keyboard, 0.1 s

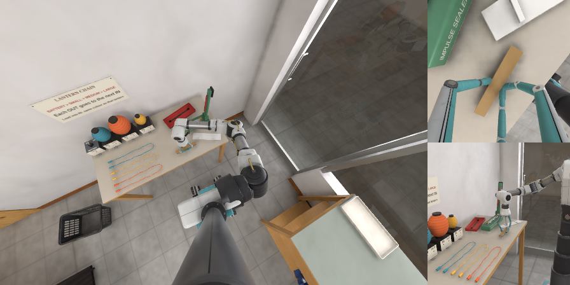R -229 1115 378, -1 100 0, 47 0 -88, 19, tips 0 -24 198, 5 12 195, -3 12 194. Base. Camera 1131, 0 93 36, 100 0 0

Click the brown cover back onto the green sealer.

> r9 z17 index 0 -2 -1 middle -1 -2 -1
